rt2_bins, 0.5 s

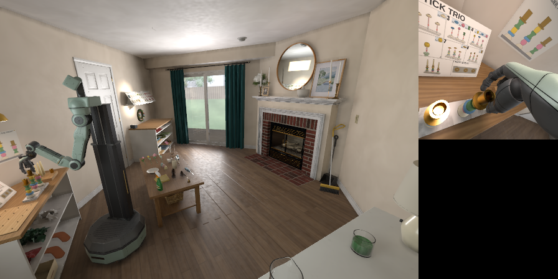R 232 -509 217, -1 0 -100, -9 -100 0, 11, tips 1 35 149, 39 76 150, 8 54 84, -14 50 74. Base. Camera 1353 1292 853, -94 -16 -29, -15 99 -4

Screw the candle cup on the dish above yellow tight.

0 128 128 128 128 128 128 255 142 137 128 120 117 125 128 128 128 128 128 128 128 128 128
